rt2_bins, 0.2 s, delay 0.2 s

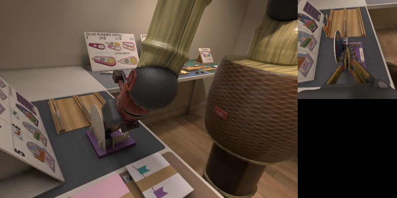R 608 -33 66, 17 -68 -71, -97 -23 -2, 1. Camera 669 390 356, -37 -83 -42, -93 37 8

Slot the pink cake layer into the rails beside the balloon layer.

0 128 128 128 128 128 128 255
